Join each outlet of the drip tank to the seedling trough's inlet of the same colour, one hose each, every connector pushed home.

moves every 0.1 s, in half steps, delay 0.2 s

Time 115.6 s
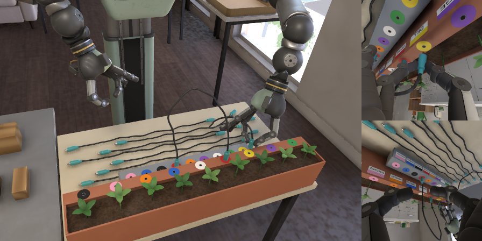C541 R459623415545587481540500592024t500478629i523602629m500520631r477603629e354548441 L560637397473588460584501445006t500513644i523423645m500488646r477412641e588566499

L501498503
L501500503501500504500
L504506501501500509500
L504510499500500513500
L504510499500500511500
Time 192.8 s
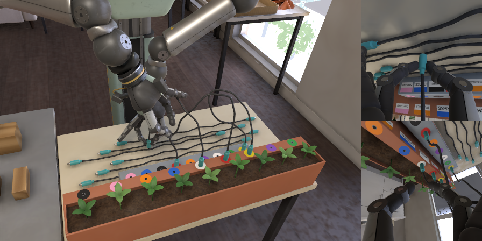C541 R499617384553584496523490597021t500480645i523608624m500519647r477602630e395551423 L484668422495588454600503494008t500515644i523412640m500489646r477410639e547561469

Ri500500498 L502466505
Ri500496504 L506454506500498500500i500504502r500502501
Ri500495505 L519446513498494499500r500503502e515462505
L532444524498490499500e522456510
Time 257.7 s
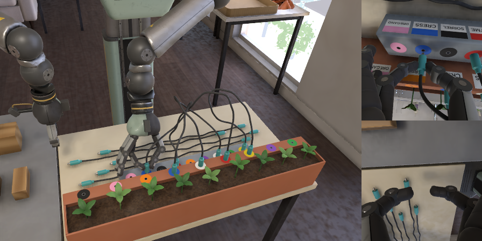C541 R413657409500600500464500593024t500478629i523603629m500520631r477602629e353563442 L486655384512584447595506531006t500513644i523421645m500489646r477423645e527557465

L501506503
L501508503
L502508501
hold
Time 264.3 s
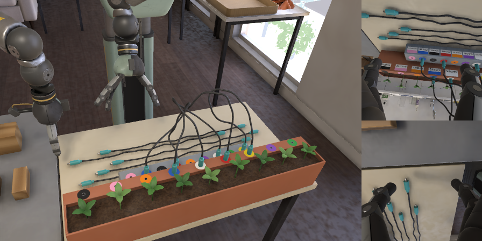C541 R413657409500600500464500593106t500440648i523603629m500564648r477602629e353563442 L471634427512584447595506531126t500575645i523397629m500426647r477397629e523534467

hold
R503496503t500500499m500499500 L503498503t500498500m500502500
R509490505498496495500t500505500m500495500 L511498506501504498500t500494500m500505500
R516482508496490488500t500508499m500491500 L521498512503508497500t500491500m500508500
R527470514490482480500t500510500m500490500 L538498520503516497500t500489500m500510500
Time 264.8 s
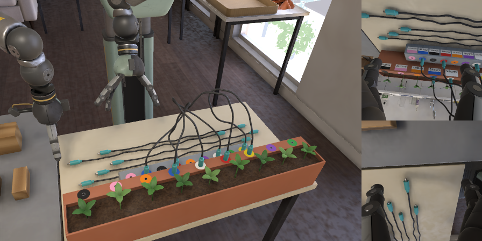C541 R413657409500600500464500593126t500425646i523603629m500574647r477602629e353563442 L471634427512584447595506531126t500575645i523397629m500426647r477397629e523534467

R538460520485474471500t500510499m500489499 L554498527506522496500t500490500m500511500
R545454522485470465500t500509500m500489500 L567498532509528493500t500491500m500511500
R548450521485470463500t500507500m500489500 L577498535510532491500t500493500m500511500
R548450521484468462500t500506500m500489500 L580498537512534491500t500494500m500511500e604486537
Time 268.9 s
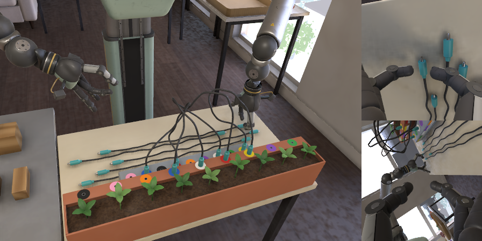C541 R454617424590544508456587524027t500476645i523602630m500522646r477602629e333560467 L571673457501600500514500401024t500522629i523399631m500480630r477398630e596558511

L500508500
L500508500
L501510504
L501508503
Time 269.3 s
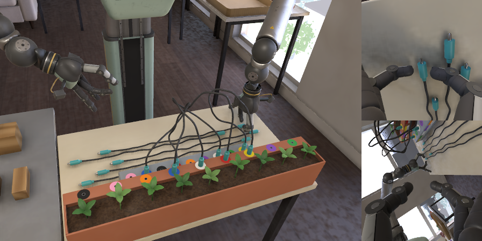C541 R454617424590544508456587524027t500476645i523602630m500522646r477602629e333560467 L570676457501600500513500401024t500522629i523399631m500480630r477398630e596560510

L501508503
L499510502
L499510502
L499498502i500498498m500500501
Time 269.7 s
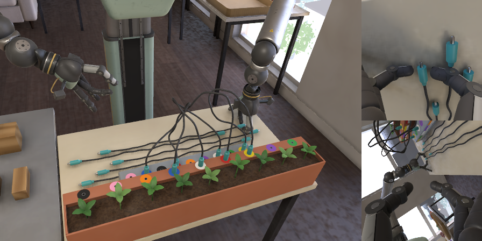C541 R454617424590544508456587524027t500476645i523602630m500522646r477602629e333560467 L571678457501600500513500401024t500522629i523399631m500480630r477398630e595561510

Lt500500501r500499499
Lt500500501i500497497r500500499
Li500497497
Lr500498498
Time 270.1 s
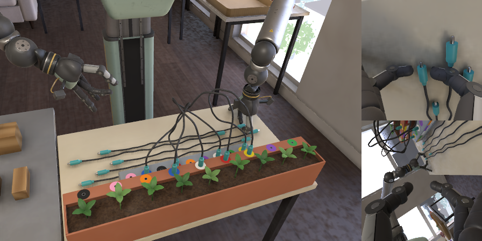C541 R454617424590544508456587524027t500476645i523602630m500522646r477602629e333561467 L570678457501600500513500401024t500522629i523399631m500480630r477398630e595561510

Lr500496496
L501500503
Lt500499500i500498498m500501500r500498498
Lt500496500m500504500
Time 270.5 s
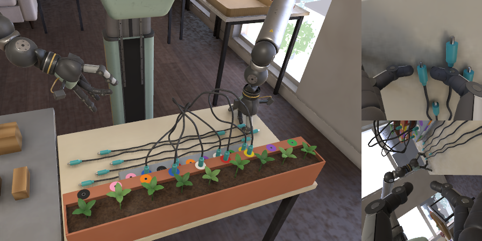C541 R454617424590544508456587524027t500476645i523602630m500522646r477602629e333560467 L570678457501600500513500401024t500522629i523399631m500480631r477399631e595561510

Lt500495500m500505500
Lm500505500
L499502502t500496500m500505500
Lt500497500m500505500
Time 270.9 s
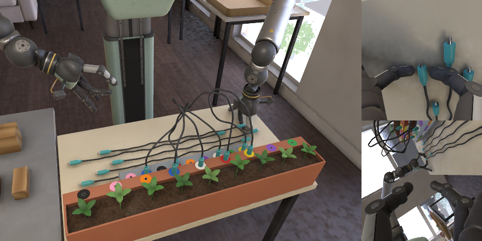C541 R454617424590544508456587524027t500476645i523602630m500522646r477602629e333560467 L570678457501600500513500401019t500520629i523400631m500483631r477400631e595561510

Lt500497500m500505500
L501502504t500501500m500501500
Lt500497498i500499499m500505497r500499499
Lt500494496i500502501m500510494r500502502
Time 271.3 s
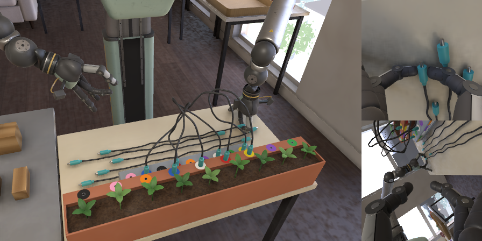C541 R454617424590544508456587524027t500476645i523602630m500522646r477602629e333560467 L570678457501600500513500401011t500517629i523400631m500488631r477400631e595561510

Lt500492496i500505504m500513493r500505504
Li500507505r500507506
Li500507506r500508506
Lt500492497i500507505r500506505
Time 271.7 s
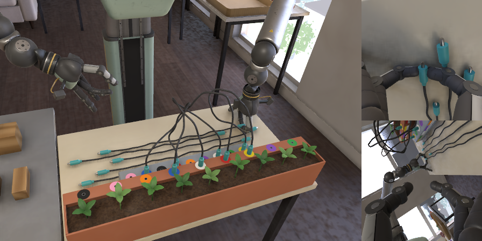C541 R454617424590544508456587524027t500476645i523602630m500522646r477602629e333560467 L570678457501600501513500401009t500516628i523402633m500490630r477401632e595561510

Lr500506505
Lt500492496i500507505r500506505
L501502498496500501500m500512493r500508506
R508498507 L501500498t500487493m500519488r500506505
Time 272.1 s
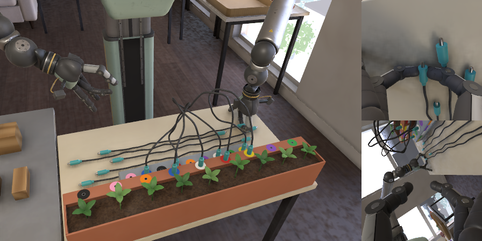C541 R454617424590544508456587524027t500476645i523602630m500522646r477602629e333560466 L570677457501600502513501401008t500516629i523404635m500490630r477403634e595561510

R518498515 L502498501t500482489m500526481
R535498527 L500488506m500526480r500506504
R554498540 L495476513t500482489m500527480
R569500550 L489462524497502501500i500504503r500503502
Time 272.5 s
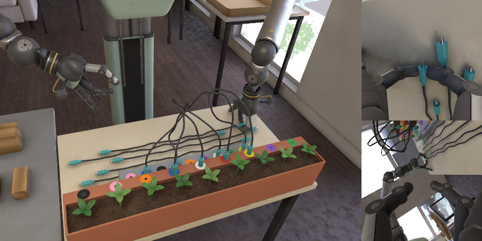C541 R456617425590544508456587524027t500476645i523602630m500522646r477602629e333561466 L570677457501600502513501401007t500515628i523406636m500490630r477406636e595561510

R576500556 L482452534499504504500i500503502
R577498559 L471452534499508508500
R579498560 L460454530502516513500i500500499
R577500557 L453462526505520517500i500500499
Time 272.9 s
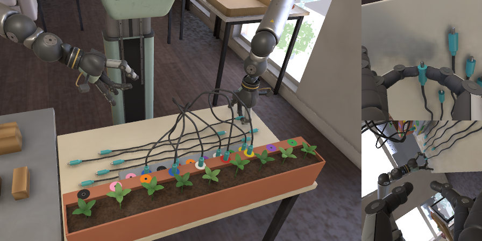C541 R470617435590544508456586524027t500476645i523602630m500522646r477602629e338564459 L568670462500600500511500401006t500514628i523411640m500490630r477414642e598557515

R577500557e560522438 L447466519505524521500i500501501
R579498558 L443466516505526523500i500506503
R579498558498500499500 L442464514505526523500
R576502556 L446460509507526524500i500499499
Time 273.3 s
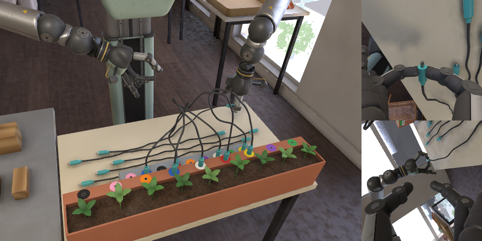C541 R487617448590544508456586524027t500476645i523602630m500522646r477602629e349569447 L557661467488599503497503400006t500514628i523412640m500490630r477414642e600554520

R570508548 L449454499505526523500e490484481
R566518536 L452448492505526523500e489478477
R562528524 L452444485505526523500e487478472
R553534512 L455444482505524521500
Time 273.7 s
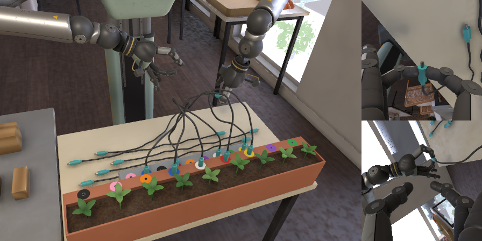C541 R504618459590544508456587524027t500476645i523602630m500522646r477602629e366577436 L545653468473596510477504403006t500514628i523418644m500490630r477414642e599552518

R547536510 L459446483505524521500
R536530506 L466456488504520518500
R524520504 L475470493502512511500
R511510504 L486484497502506507500
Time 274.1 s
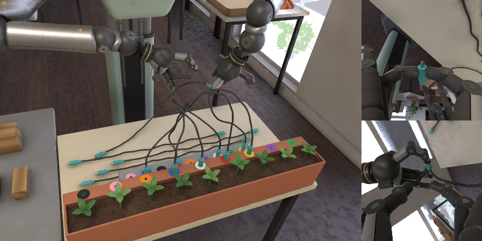C541 R517626463590544508456586524027t500476645i523602630m500522646r477602629e380585432 L536641464461590519458501409006t500514628i523416643m500490630r477414642e596547512

R503504503
hold
hold
L499498502
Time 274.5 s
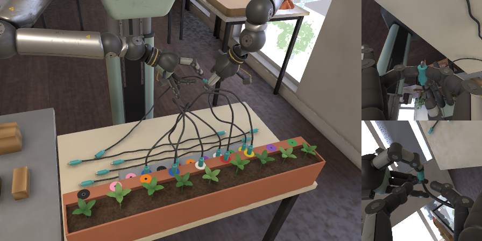C541 R520629463590544508456587524027t500476645i523602630m500522646r477602629e384588431 L532637463456587523453500412006t500514628i523416643m500490630r477414642e595546510

hold
R497498501 L497498501
R496498501
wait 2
R501500503
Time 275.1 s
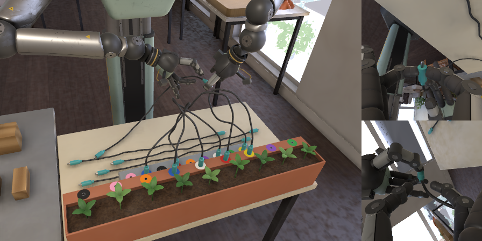C541 R520629463590544508456587524027t500476645i523602630m500522646r477602629e384588431 L532637463456587523453500412006t500514628i523416643m500490630r477414642e595546510

R511506500503494497500
R520512498506488496500
R529516497506488496500
R530514500505490498500
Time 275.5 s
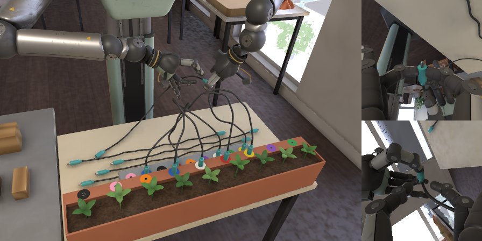C541 R521630463590542511456587524027t500476645i523602630m500522646r477602629e384589431 L532636463456587523453500412006t500514628i523416643m500490630r477414642e595546510

R525510502
R514506503
R505502504
hold
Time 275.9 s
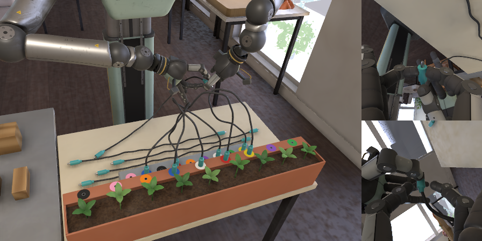C541 R527633463590541518456587524027t500476645i523602630m500522646r477603629e390590431 L532637463456587523453500412006t500514628i523416643m500490630r477414642e595546510

hold
R499500502t500503500m500497500
Rt500505500m500495500
hold
Rt500505500m500495500
